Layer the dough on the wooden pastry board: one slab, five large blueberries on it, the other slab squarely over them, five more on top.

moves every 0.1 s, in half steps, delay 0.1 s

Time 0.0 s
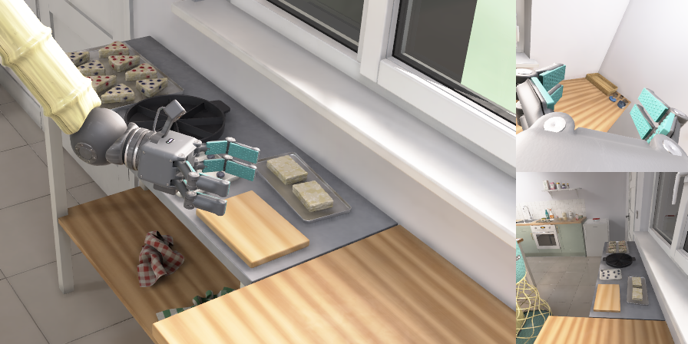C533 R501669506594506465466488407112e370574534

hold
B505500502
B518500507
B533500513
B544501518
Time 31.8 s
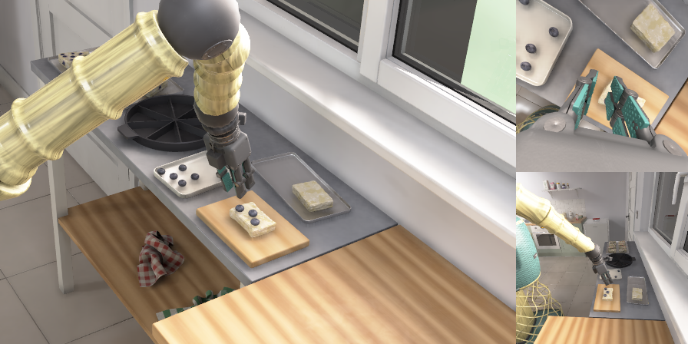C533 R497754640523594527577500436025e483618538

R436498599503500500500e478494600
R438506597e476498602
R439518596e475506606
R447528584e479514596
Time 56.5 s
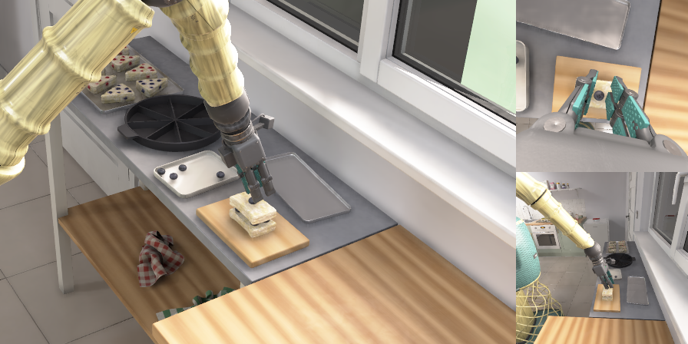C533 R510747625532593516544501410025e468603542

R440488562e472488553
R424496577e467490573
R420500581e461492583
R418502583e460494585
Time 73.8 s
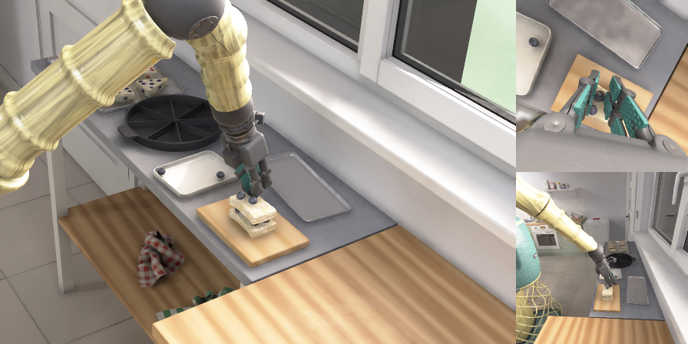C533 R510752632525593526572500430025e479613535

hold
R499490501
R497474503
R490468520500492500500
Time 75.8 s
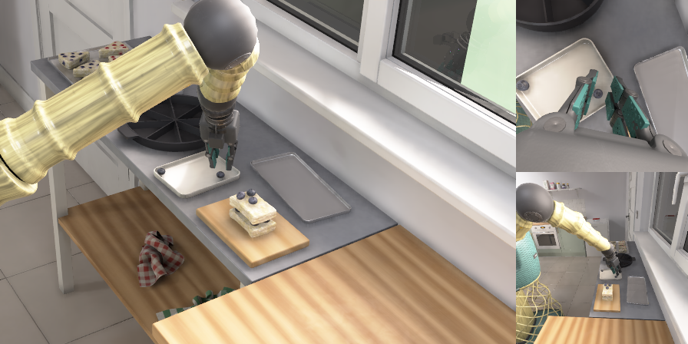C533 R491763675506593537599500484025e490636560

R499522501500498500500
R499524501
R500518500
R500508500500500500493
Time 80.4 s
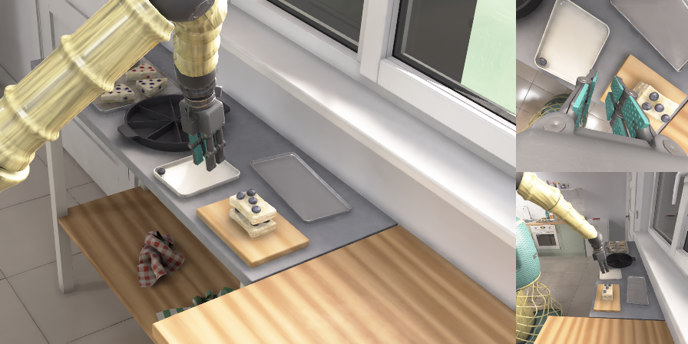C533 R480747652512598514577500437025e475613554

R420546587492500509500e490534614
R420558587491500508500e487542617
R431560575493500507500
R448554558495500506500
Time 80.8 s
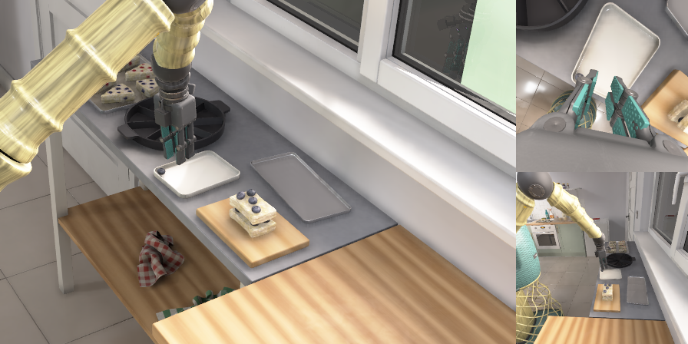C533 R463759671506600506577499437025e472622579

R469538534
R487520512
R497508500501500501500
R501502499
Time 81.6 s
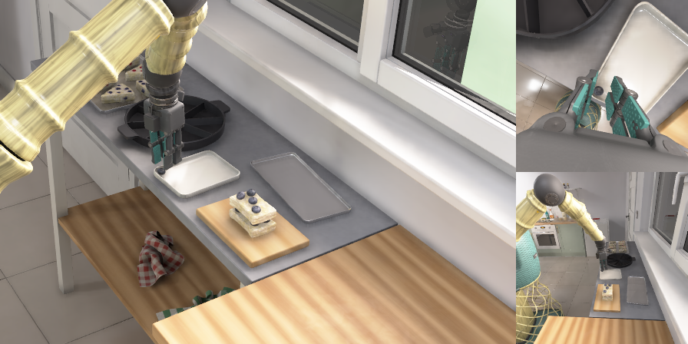C533 R459764676504600505578500437025e471626586

R503514500
R501516501
R500512500
R507506493
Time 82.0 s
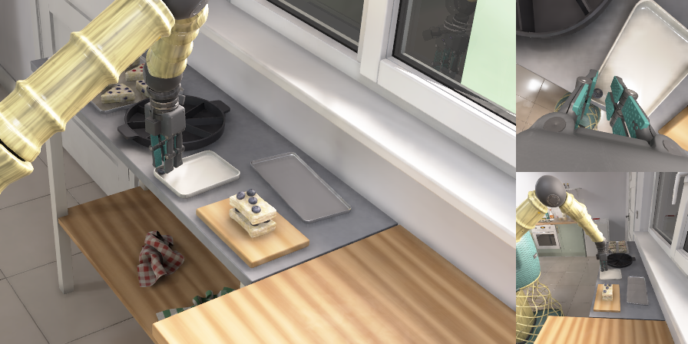C533 R459767676504600505578500437025e472627587

R515502486
R519500485
R516500485
R511500491
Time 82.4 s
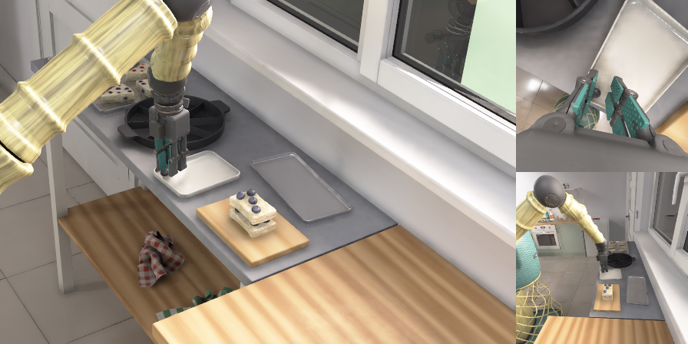C533 R463767672504600505577500437025e473627584

R503500497501500499500
R496502502507500493500
R493504505513500488500
R493504502520500480500e434450529
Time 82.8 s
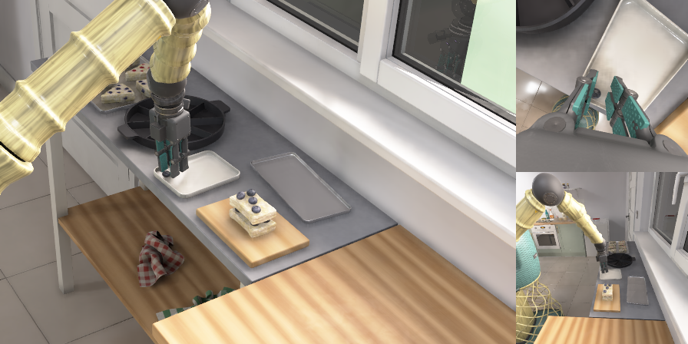C533 R463768673510599513577500437025e469623586

R496502499526500477500e414440539
R494498498523500480500e410446541
R496498499516500488500
R499500499508500494500
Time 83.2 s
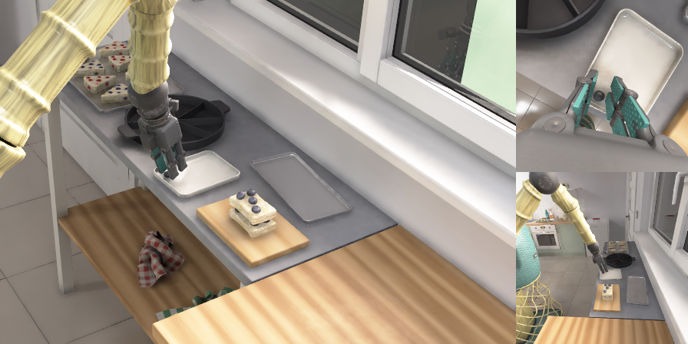C533 R462768672522594527577500437025e452613594

hold
hold
hold
hold
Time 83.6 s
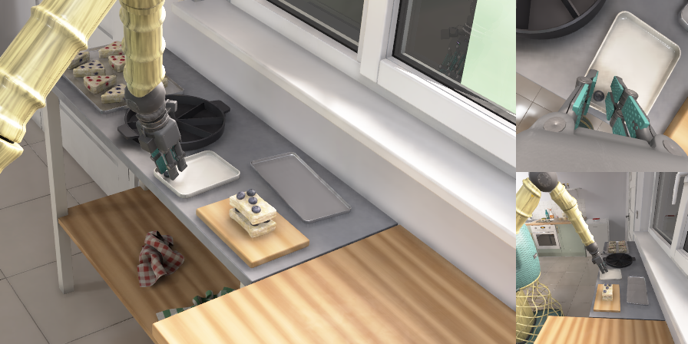C533 R462768672523593528577500437025e450612595

R500500500
R501500499501500499493
hold
hold
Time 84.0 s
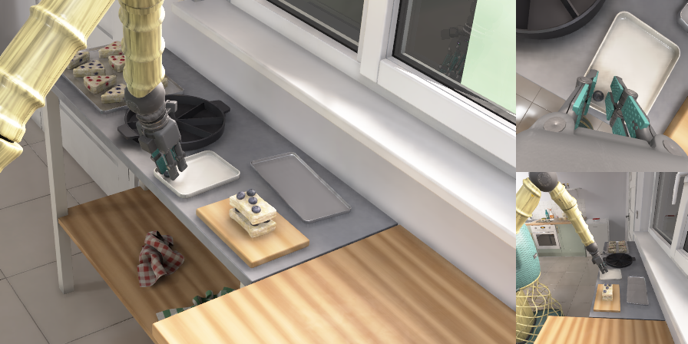C533 R462768672523593528577500437019e449612595

hold
hold
hold
R499496499
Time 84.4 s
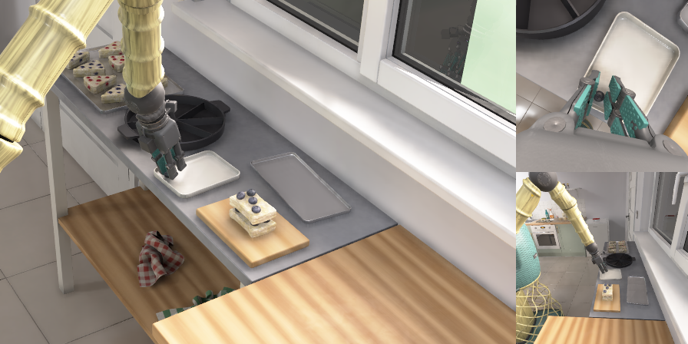C533 R462768672523593528577500437019e449612595

R503484497
R511464491500502500500
R534438468500510500500
R560418444500516500500
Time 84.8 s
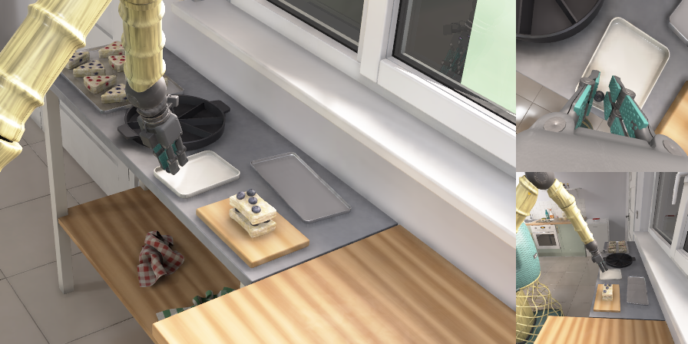C533 R466760669524593527575500434019e450607587

R581418424500520500500e545464374
R591432415499524501500
R594460412499526501500
R593484414499526499500
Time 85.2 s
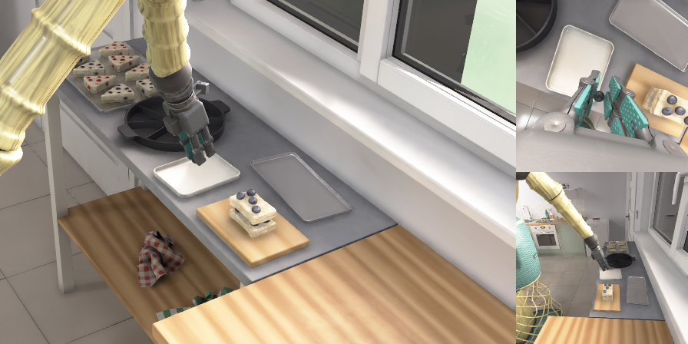C533 R484746651527593523563501422019e459601562

R593496414499526499500e523498438
R593498414499526499500e527504436
R597500412499526499500
R591502415499524499500
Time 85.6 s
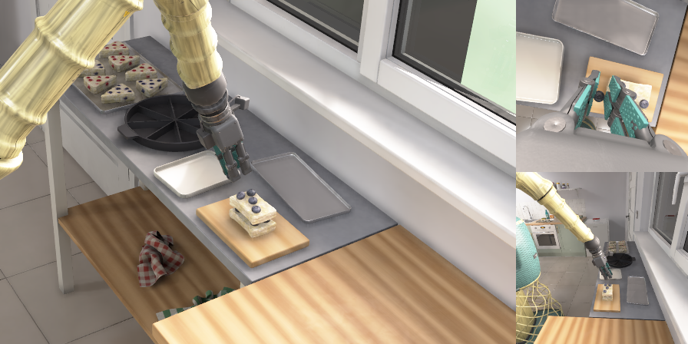C533 R507746630532593517545501411019e465601547

R577506429499522499500
R562512443499518499500
R538520467499510499500e512510495
R513526488
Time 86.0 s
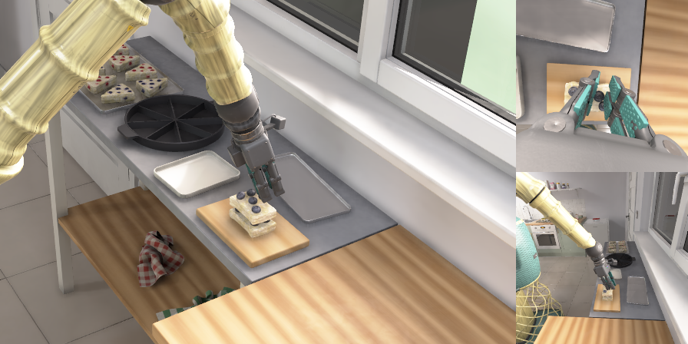C533 R518748620533593513536500407019e469604541

R501520499
R499510501
R497502500
hold
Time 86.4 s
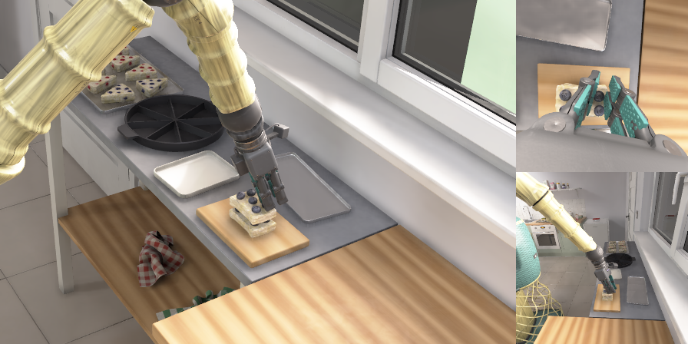C533 R518751619534593513536500407019e469604543

hold
hold
R499500501500500500506
hold
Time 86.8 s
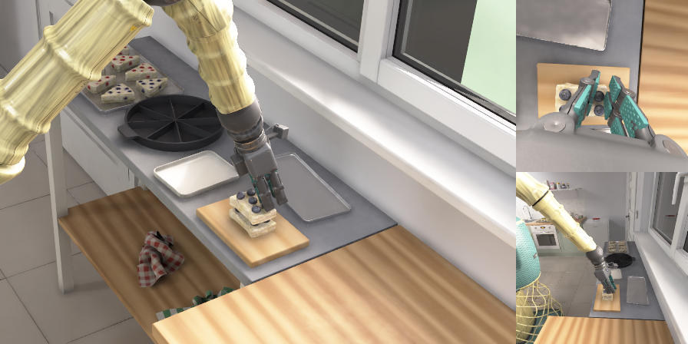C533 R518751619534593513536500407019e469604544

R500500500
hold
R500496500
R500482500
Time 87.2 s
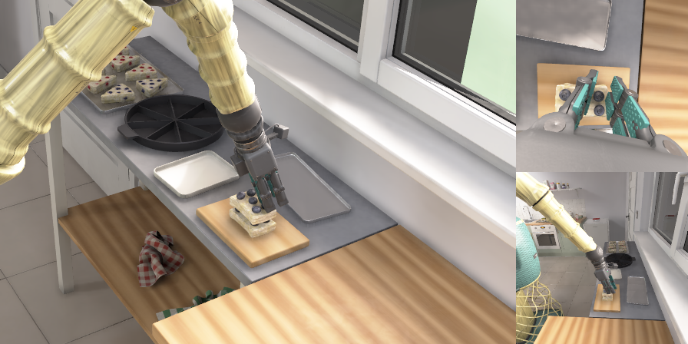C533 R519751619534593513536500407025e469604543

R497462500
R492434503
R479414508500500500540
R446404522500500500540e461464454
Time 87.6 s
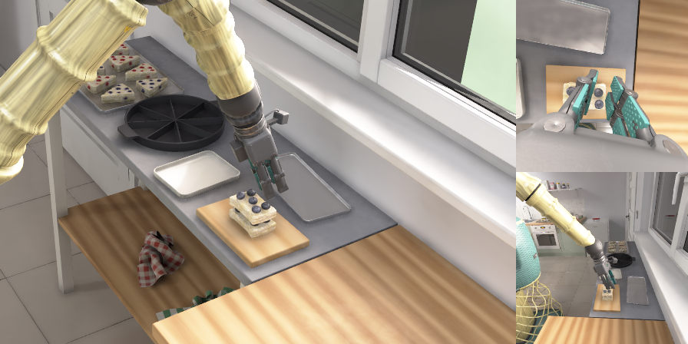C533 R516738620534593513536500407025e465600535

R410408535499500501540
R392422543499500501540
R393440542499500501519
R422464530
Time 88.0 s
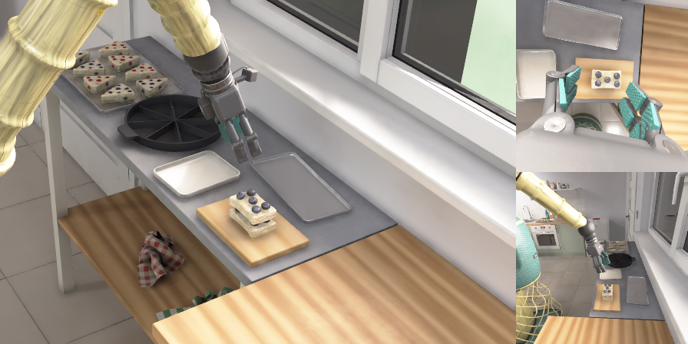C533 R495721628533593512536500407079e452590533

R458486517500500503500
R483500507
hold
hold
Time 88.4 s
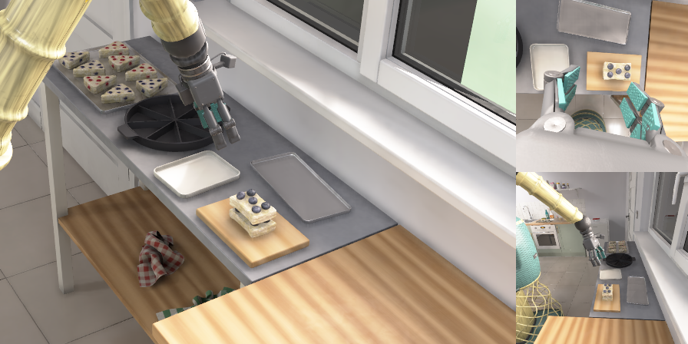C533 R490719630532594512536500407080e449588534

hold
hold
hold
hold
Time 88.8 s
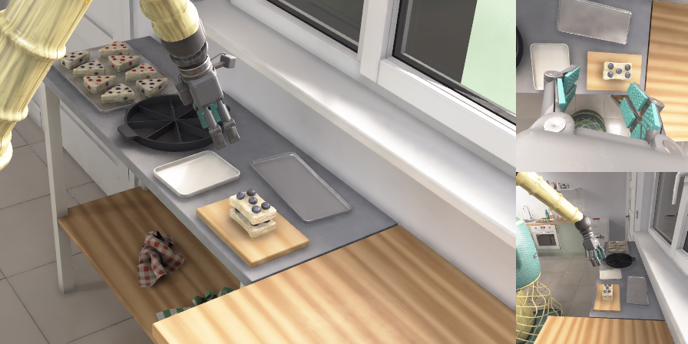C533 R490719630532594512536500407080e449588534

hold
hold
hold
hold
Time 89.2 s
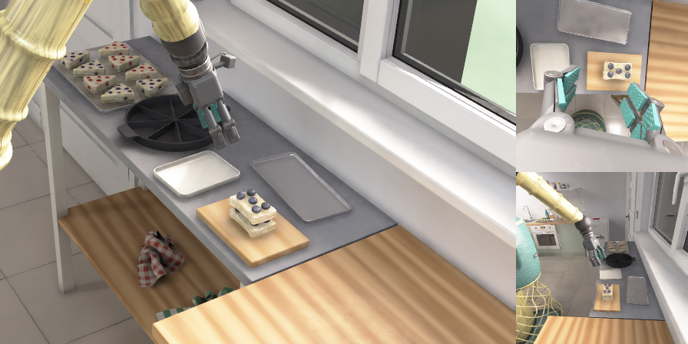C533 R490719630532594512536500407080e449589534

hold
hold
hold
hold
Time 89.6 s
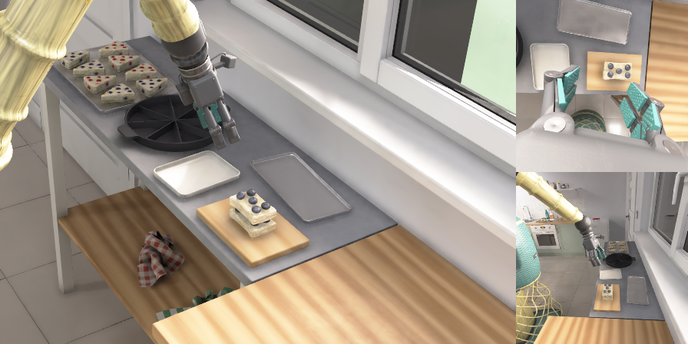C533 R490719630532594512536500407080e449589534

done
